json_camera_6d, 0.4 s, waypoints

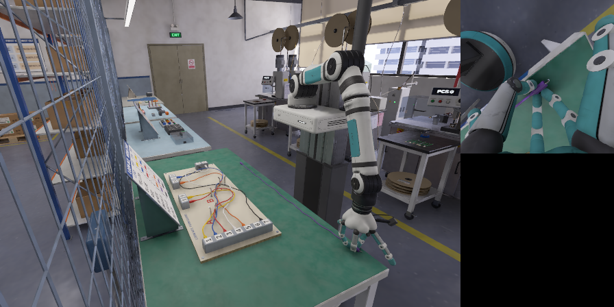R 445 329 858, 3 94 35, -94 15 -30, 14, tips 0 -14 147, 112 -36 129, 9 12 147, -9 12 147, -113 -36 129. Base. Camera 1443, -4 -93 -36
{"arm": {"position": [0.445, 0.329, 0.858], "rotation": [0.337, 0.320, -0.886, -0.941, 0.148, -0.304], "gripper": 0.014, "thumb": [0.000, -0.014, 0.147], "index": [0.112, -0.036, 0.129], "middle": [0.009, 0.012, 0.147], "ring": [-0.009, 0.012, 0.147], "little": [-0.113, -0.036, 0.129]}, "base": [0.000, 0.000, 0.000]}

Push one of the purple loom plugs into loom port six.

{"arm": {"position": [0.445, 0.323, 0.856], "rotation": [0.336, 0.322, -0.885, -0.941, 0.148, -0.303], "gripper": 0.000, "thumb": [0.000, 0.004, 0.135], "index": [0.105, -0.034, 0.136], "middle": [-0.001, -0.002, 0.138], "ring": [0.001, -0.001, 0.138], "little": [-0.104, -0.034, 0.137]}, "base": [0.000, 0.000, 0.000]}
